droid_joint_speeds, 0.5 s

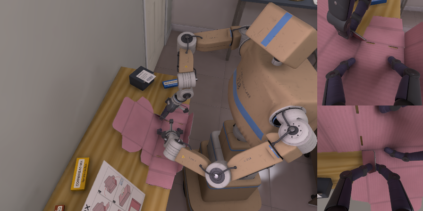R joints 88 4 -105 95 -79 -32 114, 441 -96 64, 46 -5 -89, 34 93 12, 0, tips 0 -2 141, 0 10 147. L joints 50 12 -61 67 -58 -3 119, 406 -35 16, -1 -75 -66, -100 1 0, 80, tips 0 52 146, 0 -45 147. Torso joints 507. Base. Camera 505 668 1067, -4 -64 -77, -100 5 1

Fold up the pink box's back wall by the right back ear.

[0.07, -0.16, -0.14, -0.13, 0.04, 0.11, 0.30, 1.00, 0.000, -0.002, 0.003, 0.000, 0.000, 0.000, 0.01, 0.00, 0.00, 0.00, -0.01, 0.00, 0.01, 0.17, 0.000, 0.000, 0.000, 0.000, -0.015, -0.003, -0.004, 0.000, 0.000, 0.000]
